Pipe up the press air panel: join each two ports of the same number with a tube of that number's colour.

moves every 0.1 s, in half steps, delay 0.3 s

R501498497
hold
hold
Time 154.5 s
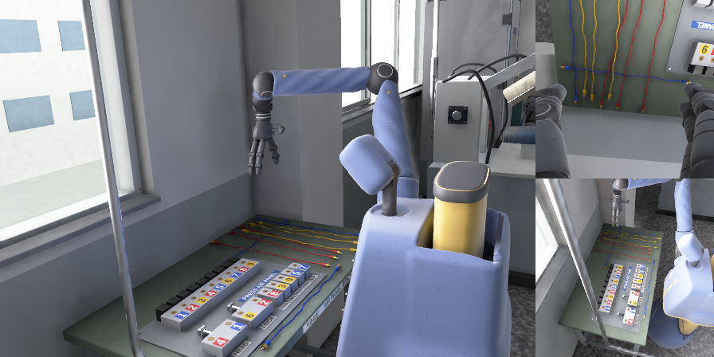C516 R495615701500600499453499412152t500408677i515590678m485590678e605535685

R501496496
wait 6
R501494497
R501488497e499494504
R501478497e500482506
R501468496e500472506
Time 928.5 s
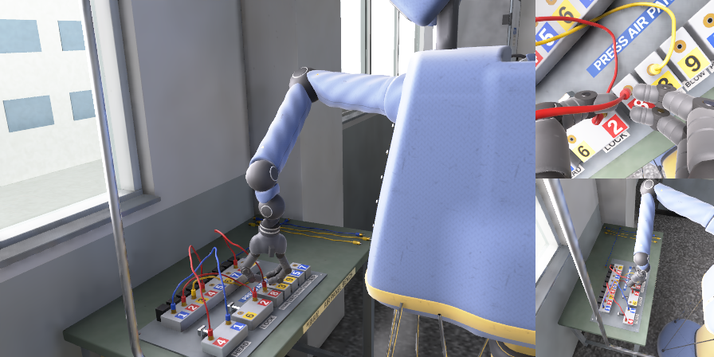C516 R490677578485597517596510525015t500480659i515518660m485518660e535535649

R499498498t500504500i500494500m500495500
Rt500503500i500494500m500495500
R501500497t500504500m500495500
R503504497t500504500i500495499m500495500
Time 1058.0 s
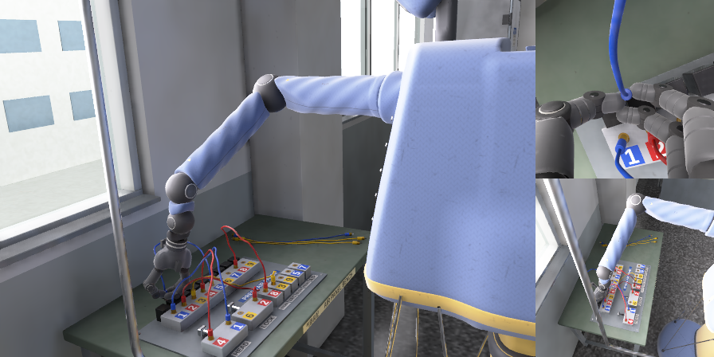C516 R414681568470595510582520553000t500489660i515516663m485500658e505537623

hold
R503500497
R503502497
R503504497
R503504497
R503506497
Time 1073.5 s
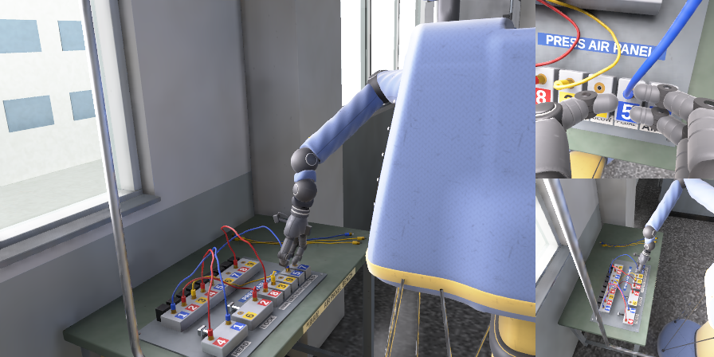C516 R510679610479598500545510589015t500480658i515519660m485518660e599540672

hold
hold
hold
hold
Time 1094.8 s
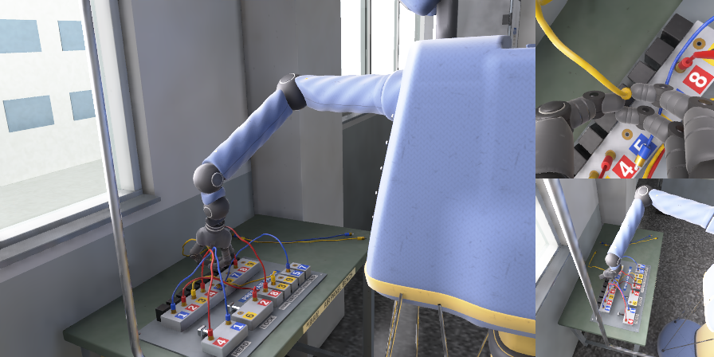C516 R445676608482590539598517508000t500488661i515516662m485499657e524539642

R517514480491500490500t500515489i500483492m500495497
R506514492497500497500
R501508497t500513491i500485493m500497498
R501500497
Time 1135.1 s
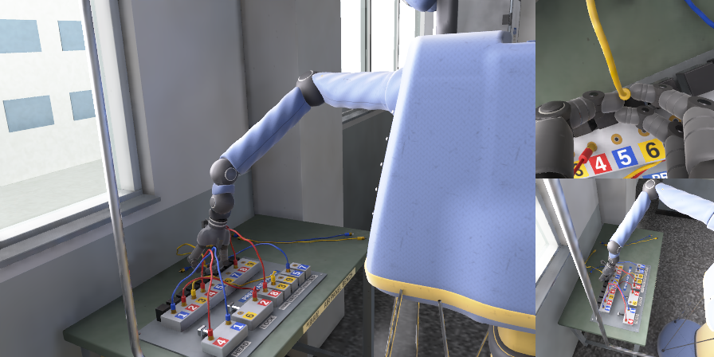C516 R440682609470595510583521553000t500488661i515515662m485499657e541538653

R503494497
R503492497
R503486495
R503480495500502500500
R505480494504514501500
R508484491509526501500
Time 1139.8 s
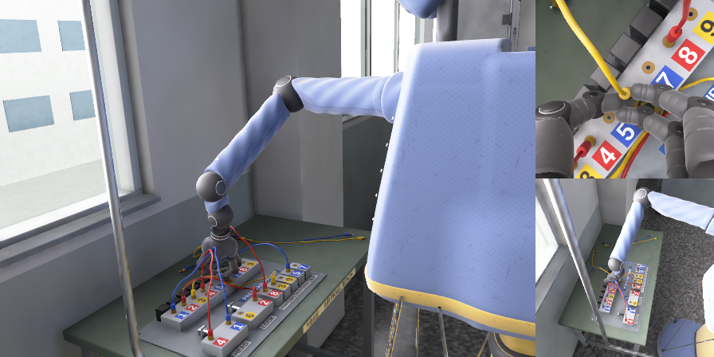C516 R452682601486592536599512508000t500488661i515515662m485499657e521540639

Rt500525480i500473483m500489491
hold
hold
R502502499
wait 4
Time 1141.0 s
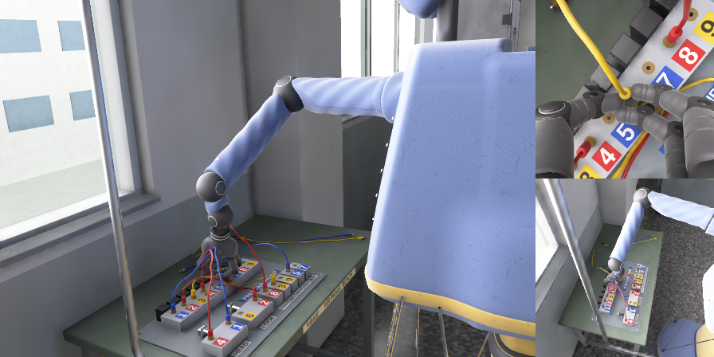C516 R451682601486592536599512508000t500488661i515515662m485499657e521540639

hold
R503500497
R503498497
R501498497
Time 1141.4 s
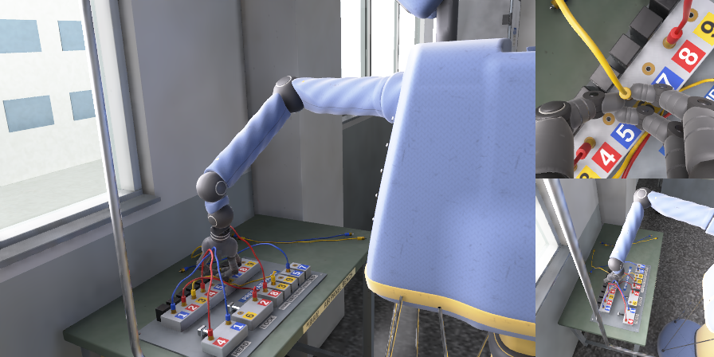C516 R451682601486592536599512508000t500488661i515515662m485498657e521540639

R499496498
hold
R500498500t500522483i500475485m500491493
R500498500t500519486i500478487m500494495
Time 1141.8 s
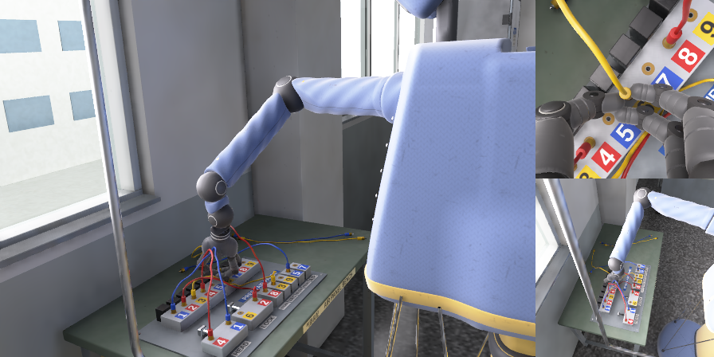C516 R452682601486592536599512508000t500488661i515515662m485499657e521540639

Rt500515489i500481489m500496496
Rt500513491i500483491m500498498
hold
hold
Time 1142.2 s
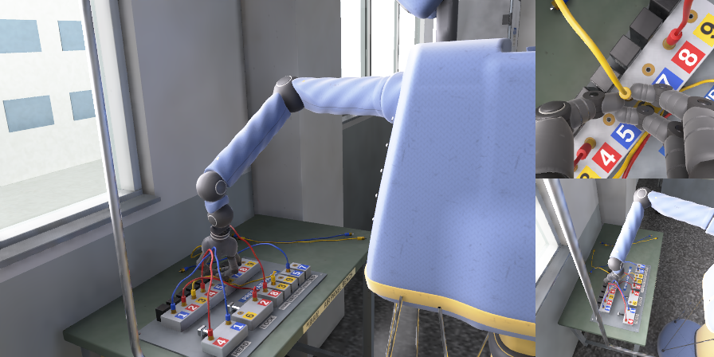C516 R451682602486592536599512508000t500488661i515515662m485499657e521540639

R501498497505500503500
R503498495510498505500
R503500495512498505500
R501500496509500503500
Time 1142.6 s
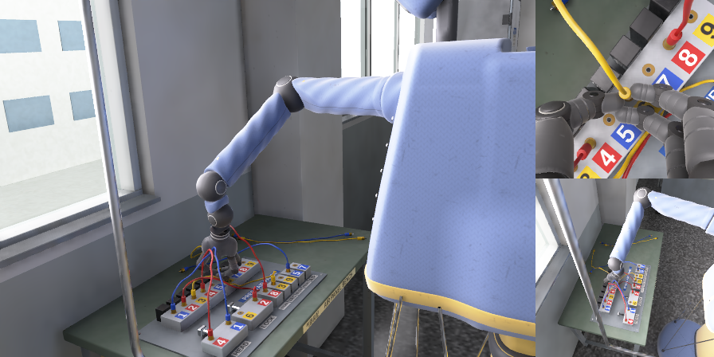C516 R451682602485592537599512508000t500488661i515515662m485499657e520540639

Rt500514490i500482490m500497497
R501500497503500501500t500516488i500480489m500495496
hold
Rt500514490i500482490m500497497
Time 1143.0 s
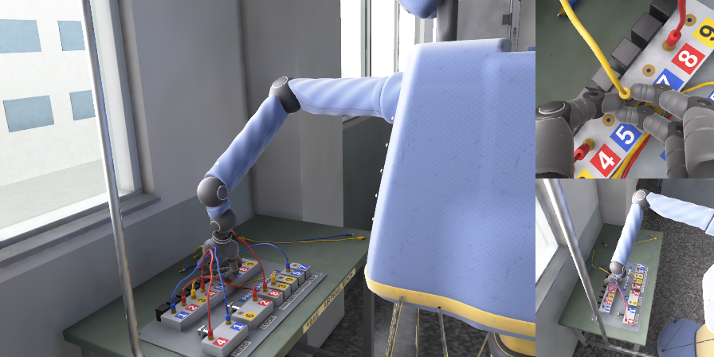C516 R451682601483589543598514510000t500488661i515515662m485499657e517541636

Rt500516488i500480489m500495496
Rt500519487i500479488m500493495
Rt500521485i500477486m500492494
Rt500523483i500475485m500490493
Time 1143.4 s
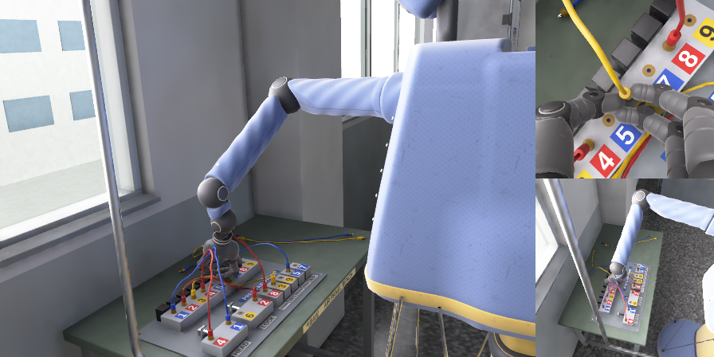C516 R451682601482588543598515510000t500488661i515515662m485499657e517541636

Rt500524481i500473484m500489492
Ri500473483
hold
hold
R504500499
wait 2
R501498497
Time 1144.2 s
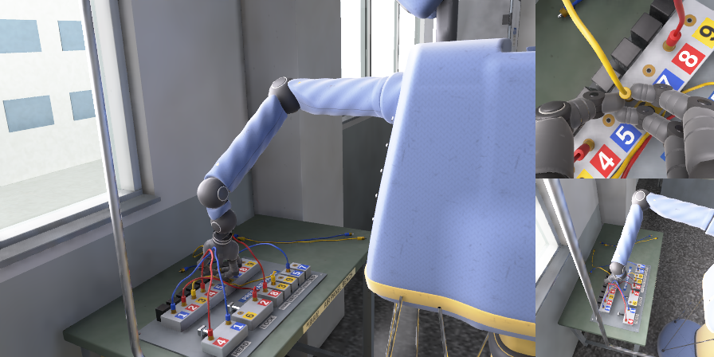C516 R452682601482588543598515510000t500488661i515515662m485498657e517541636

R501496497
hold
Rt500522484i500475485m500491493
R501498496t500519486i500478487m500494495
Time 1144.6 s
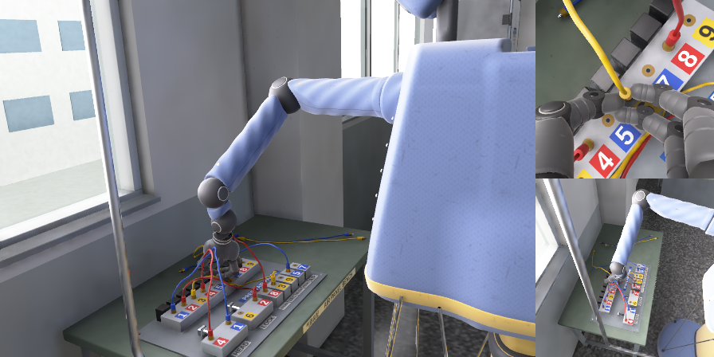C516 R452682601482588543598515510000t500488661i515515662m485498657e517541636

R501500496t500515490i500481490m500496497
Rt500514490i500482490m500497497
R501500497t500516489i500480489m500495496
Rt500519487i500478488m500493495
Rt500521485i500477486m500492494
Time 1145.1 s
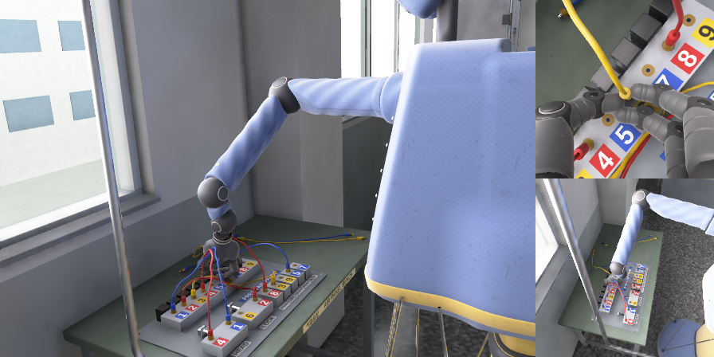C516 R452682601482588543598515510000t500488661i515515662m485499657e517541636

Rt500523483i500475485m500490493
Rt500524481i500473483m500489491
hold
R501498497
R501496497
Rt500523482i500474484m500490492
R499496498t500520485i500477486m500492494
R499498498t500517488i500479488m500495496
Rt500514491i500482491m500498498
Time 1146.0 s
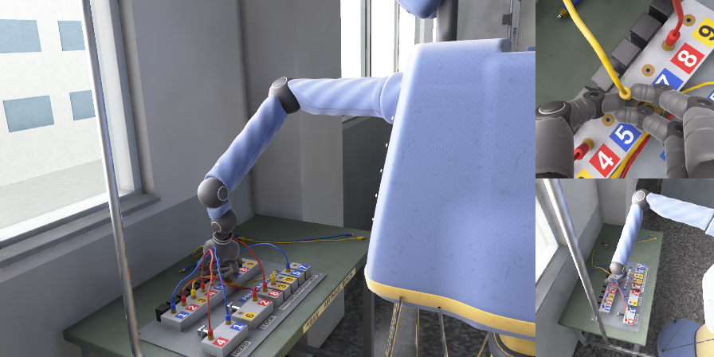C516 R452682601482588543598515510000t500488661i515515662m485498657e517541636

R501500497t500513491i500483491
R502502499
R501502497t500514490i500482490m500497497
R499502498t500516489i500480489m500495496
R499504498t500519487i500478488m500493495
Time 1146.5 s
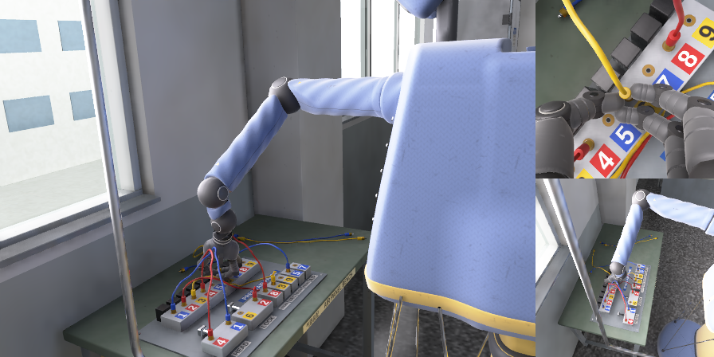C516 R452682601482588543598515510000t500488661i515515662m485499657e517541636

R502504499t500521485i500477486m500492494
R502504499t500522483i500475485m500490493
R501504497t500524481i500473483m500489491
R501504497
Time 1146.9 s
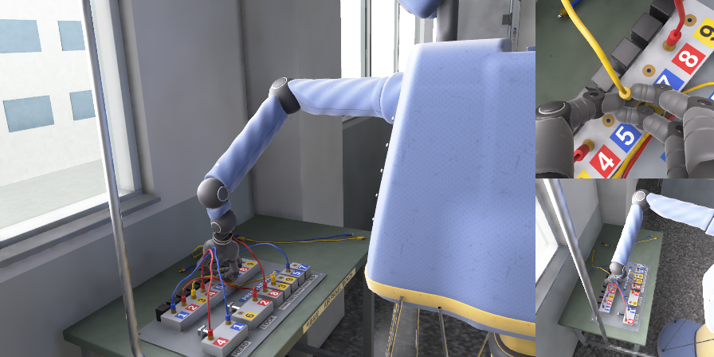C516 R451683601482588543598515510000t500488661i515515662m485499657e517541636

R502506499
hold
hold
hold
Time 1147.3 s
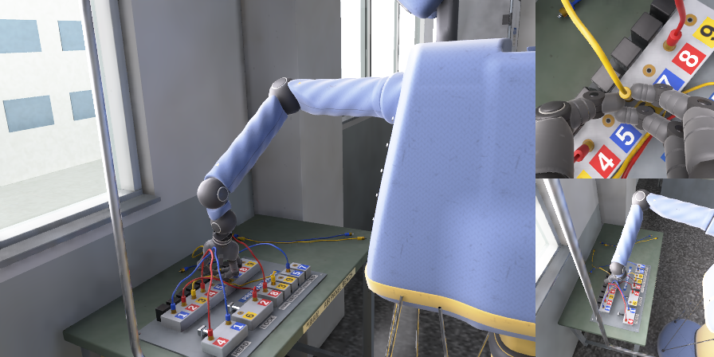C516 R451683602482588543598515510000t500488661i515515662m485498657e517541636

R504506499499500498500
R503506497497500499500
hold
hold
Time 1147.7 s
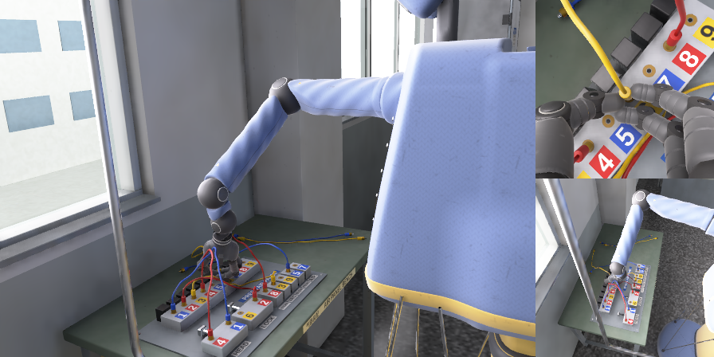C516 R451683602482588543598515510000t500488661i515515662m485498657e517541636

R503506497
R503508497497500499500
hold
hold
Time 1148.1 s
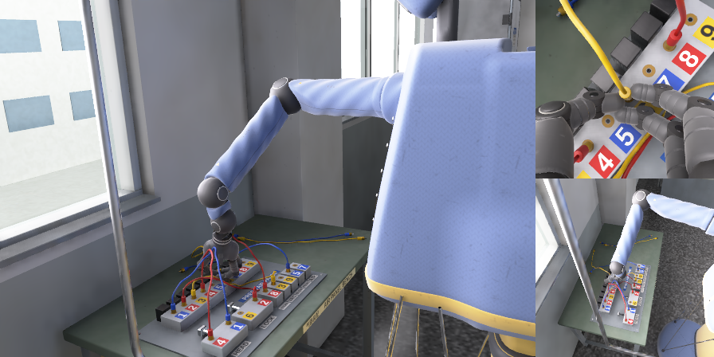C516 R451683602483589542598514510000t500488661i515515662m485498657e518541636

hold
R503506495
R503508495
hold
R503508497
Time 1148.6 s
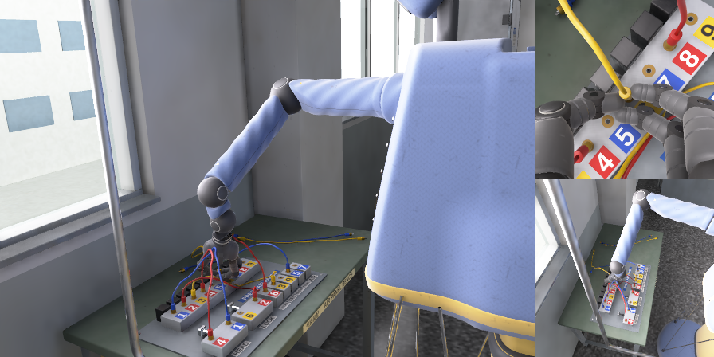C516 R451683602483589542598514510000t500488661i515515662m485498657e518542637

hold
R501510496
hold
R503510495497500499500
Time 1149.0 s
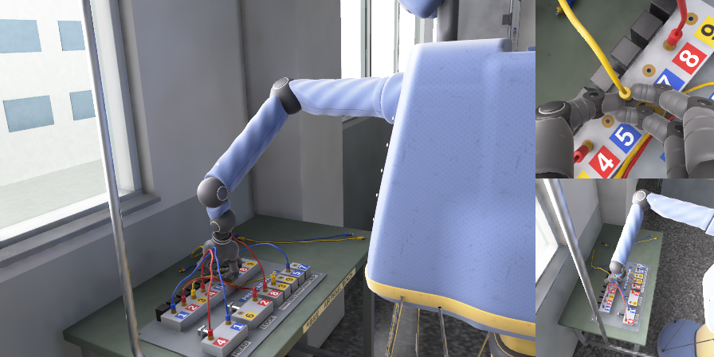C516 R451683602483589542598514510000t500488661i515515662m485498657e518542637

R505508494
hold
hold
R505506494
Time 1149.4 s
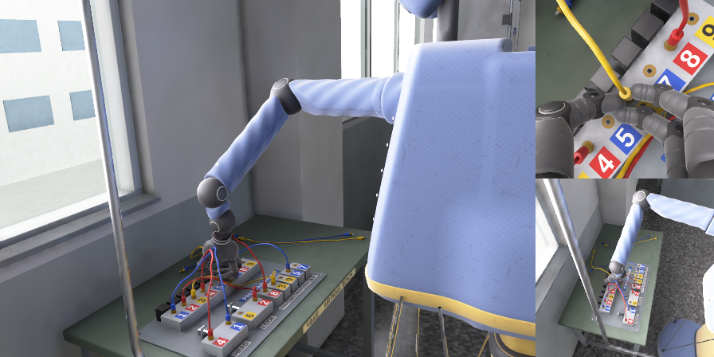C516 R451683602484590541599514510000t500489660i515515662m485498657e518542637

R503504495
hold
R503502495
hold
R501502497
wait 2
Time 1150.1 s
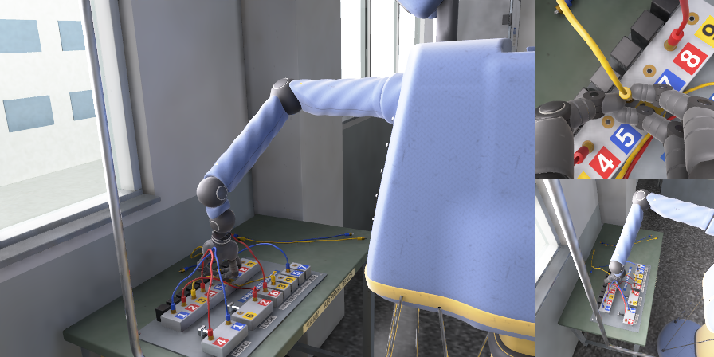C516 R451683602484590541599513510000t500489660i515515662m485498657e518542637

hold
R503502495503500503500
R503502495508500504500
R503502495508500504500
